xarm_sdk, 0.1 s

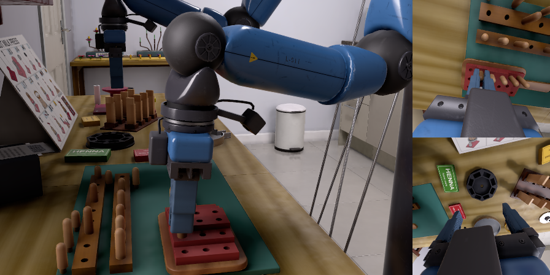R 583 -260 165, 0 0 -100, 0 -100 0, 94. L 504 340 63, 9 0 -100, -1 -100 0, 11. Base. Camera 569 868 316, -18 -95 -26, -98 18 0
right.set_servo_cartesian([583.2, -260.4, 165.4, 180.0, 0.1, 0.0])
right.set_gripper_position(850)
left.set_servo_cartesian([503.6, 339.6, 63.0, 180.0, -4.9, -0.7])
left.set_gripper_position(100)
base.move(0.0, 0.0, 0.0)

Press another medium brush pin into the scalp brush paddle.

right.set_servo_cartesian([582.2, -261.1, 165.9, 180.0, 0.0, 0.0])
left.set_servo_cartesian([503.3, 339.2, 65.6, 180.1, -5.0, -0.7])
left.set_gripper_position(1)
base.move(-0.2, 0.0, 0.0)
